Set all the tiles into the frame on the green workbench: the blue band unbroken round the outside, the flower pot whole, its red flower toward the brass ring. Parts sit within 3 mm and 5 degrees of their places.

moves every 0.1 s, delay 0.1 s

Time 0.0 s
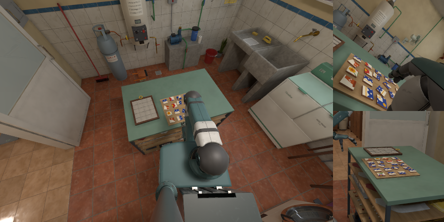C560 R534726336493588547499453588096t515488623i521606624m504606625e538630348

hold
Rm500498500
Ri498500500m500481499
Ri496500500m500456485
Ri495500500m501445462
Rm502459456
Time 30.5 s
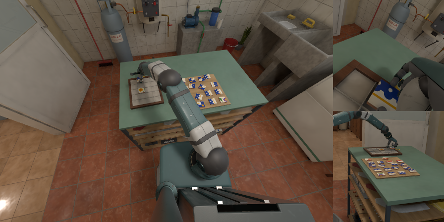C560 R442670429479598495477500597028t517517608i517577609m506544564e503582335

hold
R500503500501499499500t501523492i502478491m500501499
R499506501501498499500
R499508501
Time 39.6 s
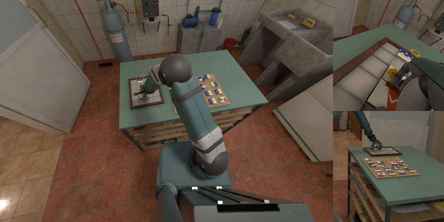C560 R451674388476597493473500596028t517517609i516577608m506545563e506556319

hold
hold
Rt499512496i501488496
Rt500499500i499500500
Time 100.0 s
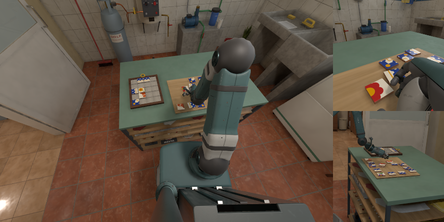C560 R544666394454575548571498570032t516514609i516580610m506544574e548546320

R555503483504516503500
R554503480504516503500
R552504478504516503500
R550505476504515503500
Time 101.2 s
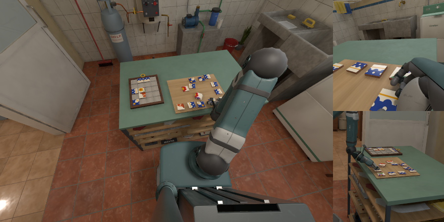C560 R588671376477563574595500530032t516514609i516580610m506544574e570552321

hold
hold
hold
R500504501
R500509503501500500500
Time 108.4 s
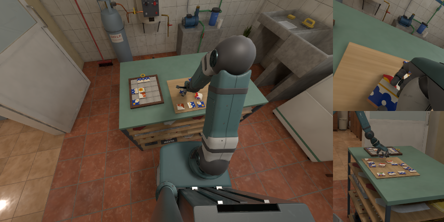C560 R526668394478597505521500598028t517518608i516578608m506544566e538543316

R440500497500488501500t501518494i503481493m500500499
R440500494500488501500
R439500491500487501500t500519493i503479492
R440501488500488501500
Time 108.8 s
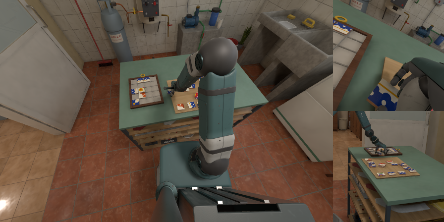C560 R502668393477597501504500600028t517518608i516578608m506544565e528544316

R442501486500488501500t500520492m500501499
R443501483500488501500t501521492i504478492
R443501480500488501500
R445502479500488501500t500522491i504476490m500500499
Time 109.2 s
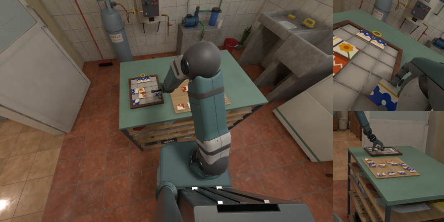C560 R479668386477597497487500599028t517519608i516579609m506545564e518545314

R448502478500489501500
R456503479500490501500
R464503482500492501500
R476503487500495500500
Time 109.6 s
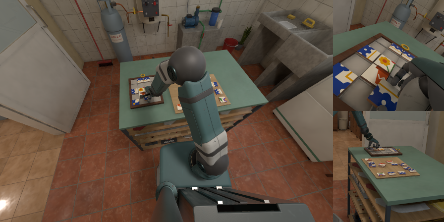C560 R461669379477597494473500596028t517519608i516579609m506545563e512547313

R485503491500497500500
hold
R497500498
hold
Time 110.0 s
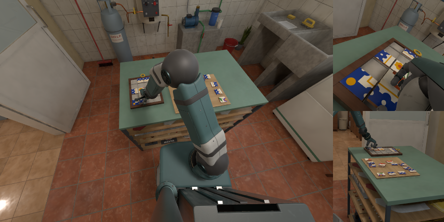C560 R454670375477597492468500595028t517519608i516579609m506545563e509548312

R500500500500500500500
hold
R500503500
R500506500
R500508500
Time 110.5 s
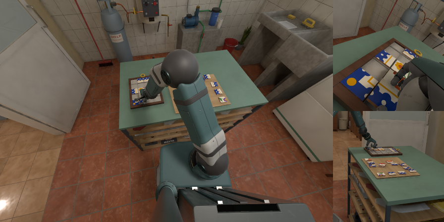C560 R454671375477597492468500595028t517519608i516579609m506545563e508549313

R501508500
R501505500
R500503500t500521491i504477492m500500499
Rt499517493i503481494
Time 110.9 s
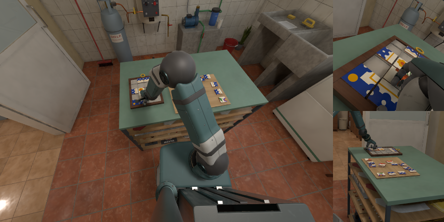C560 R454674375477597492468500595028t517519608i516579609m506545563e507550314

R500501500t499514494i503483495
Rt499512494i503485495
Ri502486496
Rt499510495i502487496
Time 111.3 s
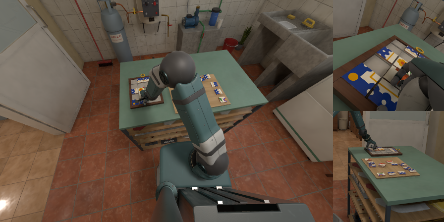C560 R454674375477597492468500595028t517519608i516579609m506545562e507550314

hold
Rt499507498i501490498
Rt499502499i500497499
Rt500499500i500501502
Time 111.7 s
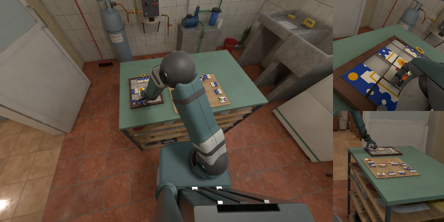C560 R454674375477597493468500595028t517519607i516579609m506545562e507550314

Rt500499501i500503504
hold
hold
R499502499
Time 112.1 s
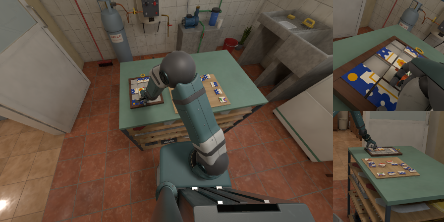C560 R454674375477597493468499595029t517517608i516578611m506545562e507550314

R499501499i499504502
R500499500
R503494502i499505502
R510489504500501499500i499505501
R524487508501502498500t500498501i500502499m500500501
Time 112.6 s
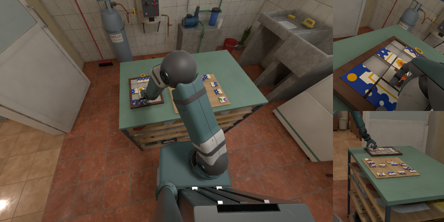C560 R455672375477597493468500595031t517517608i516582613m506545562e509548313

R538489512502502496500t499497501i500497496m500499505
R547492515503503495500m500499506
R553495515503503495500m500500506
R556496513503503494500m500500506
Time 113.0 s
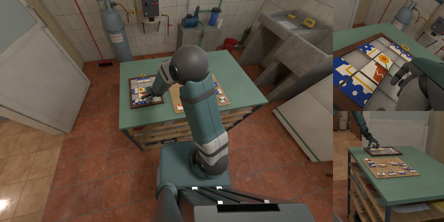C560 R471668380482598497472498596032t516514609i516580610m506544568e518544312

R557497511503503494500m500500505
R557498508503503493500m500499504
R558498506502503493500m500500502
R559499503502504493500
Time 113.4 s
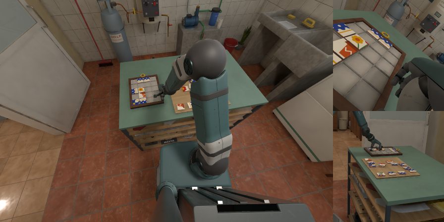C560 R494667384491600502476496597032t516514609i515580610m506543574e527541312

R559500501502504493500
R558500498502503493500
R558500495501503492500
R558501491500503492500
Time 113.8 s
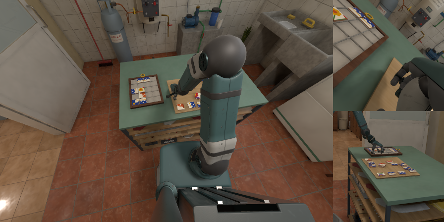C560 R518667384501600505480496598033t516514609i515580610m506544574e536539311

R558502489500504492500
R557502486500504492500
R556502483500503492500
R554504480500503492500
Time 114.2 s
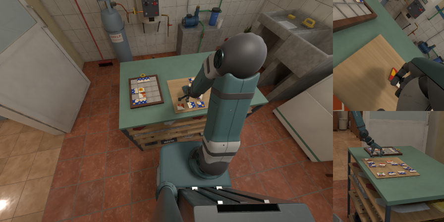C560 R541667379512599505485497599033t516514609i515580610m506544574e544537308

R551505479499503492500
R543506481499503493500
R534506483499502494500
R523506487
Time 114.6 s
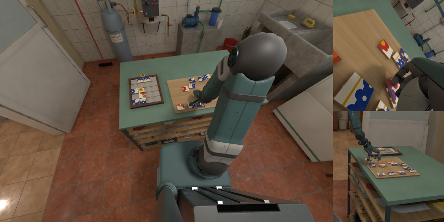C560 R559669372522598504488499599033t516514609i515580610m506544574e550537307

R514506492500501498500
R508504497500501499500
hold
hold
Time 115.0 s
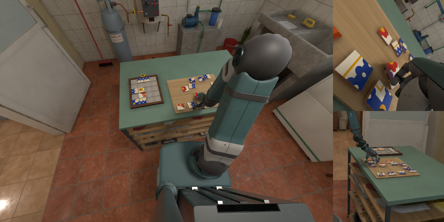C560 R565671369524597503490500599033t516514609i515580610m506544574e552537308

hold
R501505500
R501509499
R500510500500499499500
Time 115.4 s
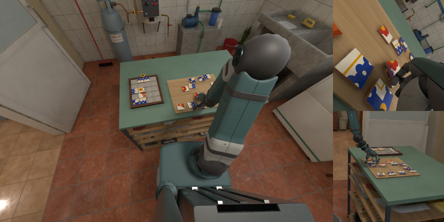C560 R565673369525597503490500599033t516514609i515580610m506544574e552538310

R500508500
R500505500500500500500
R500503500500501501500
R501501500500504503500
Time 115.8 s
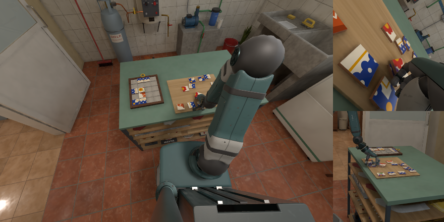C560 R565676369525597503489500599033t516514609i515580609m506544574e553540312

R501500500500507506500
R501500500500511508500
R501500500500513510500
R501500500500515511500
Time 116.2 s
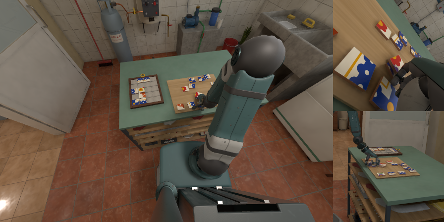C560 R565676369515599500504500600033t516514609i515580609m506544574e554540312

R502500500501515511500
R502500500502515510500
R501500500502515510500t500501499i500499500
R501500500503515510500t500507500i501492499m500500499
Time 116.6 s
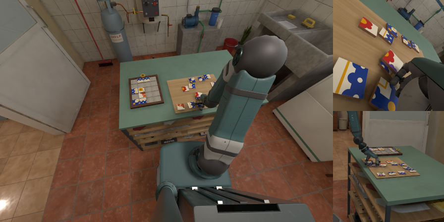C560 R565676369499600500526500597032t516514609i515580609m506544574e554540312

R502501499503515510500t500513498i502486496m500500497
R502501499504514509500t500510499i501490497
R501501499504514509500t501508498i501492497m500500497
R501501499505514509500m500500497
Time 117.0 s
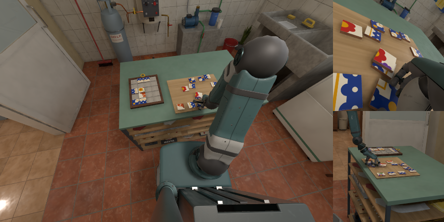C560 R565676369486599507545500589030t515516609i516578609m506544571e555540312

R501501499505514509500t501509498i501491497m500500497
R501501499505512508500t500510498m500500497
R501501499504508506500t500508499i501492498
R500499500501500500500t500503500i500497500m500500501
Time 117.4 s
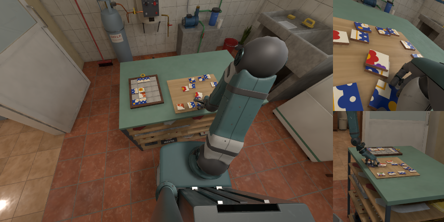C560 R565676369477596517559500580030t516516609i516578609m506544567e556541313

R500497501497493495500t500500501i500500501
R499496501495489493500
R499496501495490493500
R500498501497493496500t500499499i500501500m500500502
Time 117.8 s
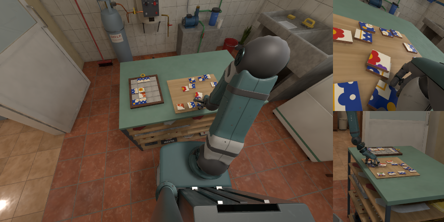C560 R565675369482598511551500586029t516516610i516578610m506544569e556540311

Rm500500503
R500502500t500498499i500502500m500500504
R500504499
Rm500500502
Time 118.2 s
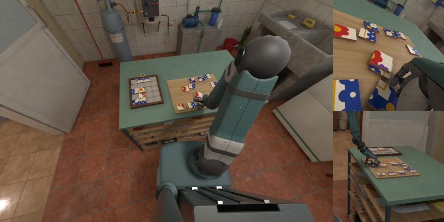C560 R565675369485598508547500588031t516515609i516579610m506544572e555540311

R500502500
hold
Rt501505498i501495498m500500501
hold
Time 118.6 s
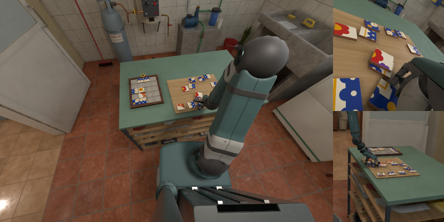C560 R565676369485598508547500588031t516515608i516579609m506544574e555540312

Ri500500499
Rt500503500i500498500m500500499
R500500500500500500500t499503500i500497500m500500498
Rt500505499i501494498m500500497
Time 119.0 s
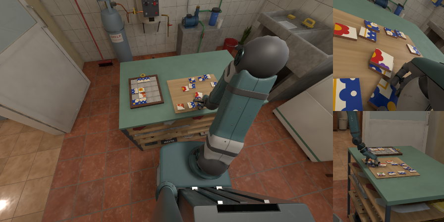C560 R565675369485598508547500588029t516517608i516578608m506544573e555540312

Rm500500497
Rt500506498i501493497
Rt500507498m500500498
Rt500509498i501492498
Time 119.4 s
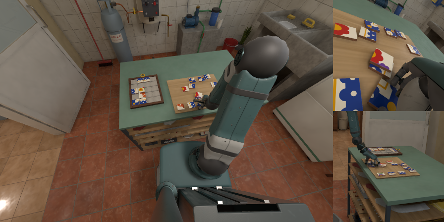C560 R565675369485598508547500588029t516517607i516578608m506544570e555540312

Ri501491498m500500498
R500499500t500509497i501490497
Rt500510497i501489497
R500498500m500500499
R500497500t500511497i502488496
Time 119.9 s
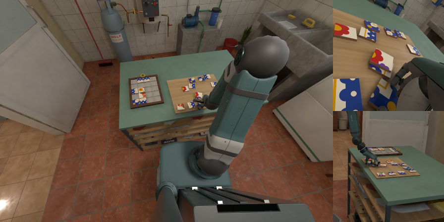C560 R565675369485598508547500588028t517517607i516578608m506544569e555540311

R499493501i502487496
R497489502500499500500t500512497i502486496
R488487506500496500500t500513496i502486495m500500499
R474488513500492500500
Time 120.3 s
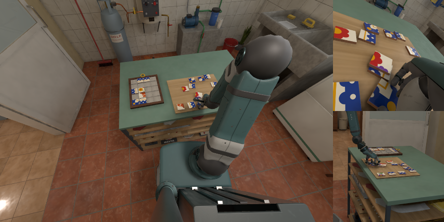C560 R564672369484598508546500589028t517517608i516578608m507544568e553538308

R462491520500489500500t500514496i503485495
R454494522500487500500
R449496521500487500500t500515495i503484494m500500499
R446497518500486500500
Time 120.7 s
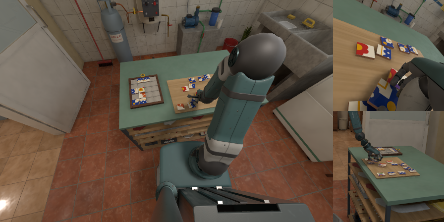C560 R548669377484599505532500595028t517517608i517578608m507544567e546538309

R445497515500487500500t500516495i502482494
R443498512500487501500
R443499510501487501500t500517494i502481493m500500499
R442500508501487500500
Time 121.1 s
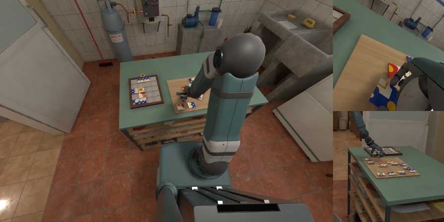C560 R529668382483599502515500599028t517518608i517578608m507544566e540539311

R442501504500487500500t501518493i503480492
R442501501500487501500
R443502498500488501500t500519493i503479492m500501499
R444502496500488501500
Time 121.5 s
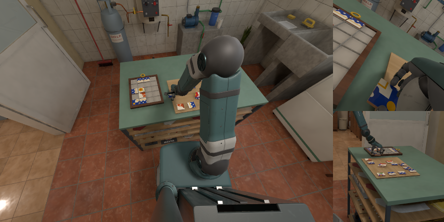C560 R504668384484599499494500600028t518518608i516578608m507544565e528541313

R450503495500490501500t499520492i503478491
R459504494500491501500
R470504495500494500500t499521491i504477490m500500499
R480504496500496500500
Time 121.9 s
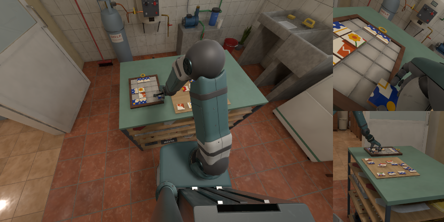C560 R485669382484599497480500598028t518518608i516578608m507545564e521544314

R489503497t500523491i505476490
R495501498500499501500
hold
hold
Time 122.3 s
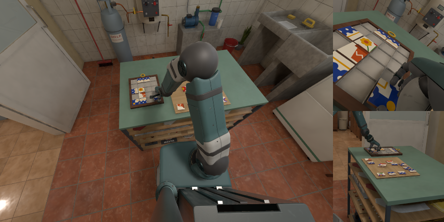C560 R481671381484599496478500598028t517518608i519578609m507545564e520544314

hold
R501502500500502502500
R502504500500504503500
R502507500499504503500
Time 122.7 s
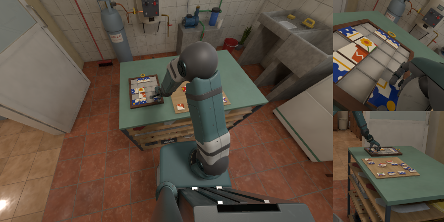C560 R481671381482598496480500598028t517518608i519578609m507545564e520545314

R501508500
R500507500
R500504500t501521491i501477490m500500499
R500502500t500517493i500481493
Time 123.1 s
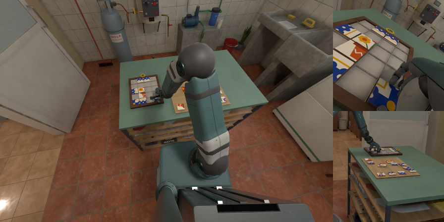C560 R481674381480598496483500598028t517518608i519578609m507545564e519546316

Rt500514494i500483494
Rt500513495i501485495
Rt500511495i501486495
R501501500500500500500t500510496i501487496
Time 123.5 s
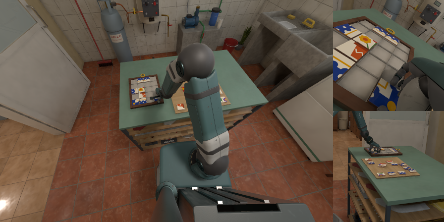C560 R481674381480598496482500598028t517518608i516579609m507545563e519547316

hold
Rt500507498i501490498
Rt500502499i500497499
Rt500499501i500501502
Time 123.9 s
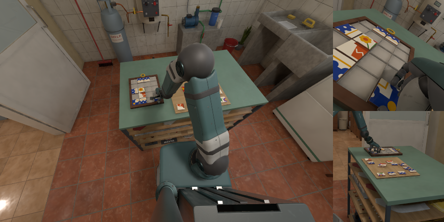C560 R481674381480598496482500598029t516518607i516578609m507545563e519547316

Rt500498501i500502504
Ri500502503
Rt499498501
Rt500499500
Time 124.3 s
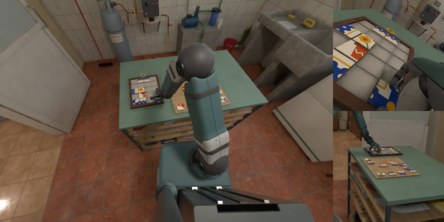C560 R481674381480598496482500598030t516517608i516579611m507545563e519546316

R500499500t499499500i499502501
R501497501
R503492502
R508487503500501500500t500498502i500499498m500499504
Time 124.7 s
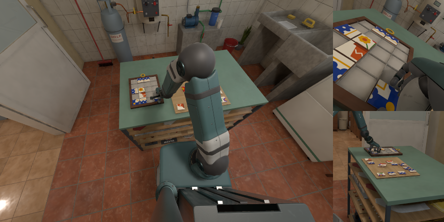C560 R482673381480598496483500598032t516516608i515581612m507545563e520546315

R520484507500504499500t500498501m500499506
R532485512500506499500i500499498m500500506
R543487515500508499500m500500506
R549489516500509499500m500500505
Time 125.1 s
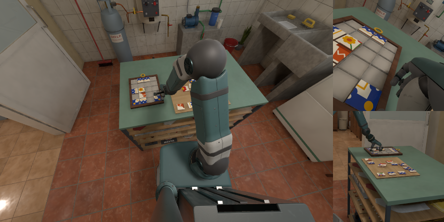C560 R493666386481598498490500600033t516514609i515580610m507544570e526542313

R552491514500510498500m500500504
R554493513500510498500
R555494510500510498500
R555494508500510498500
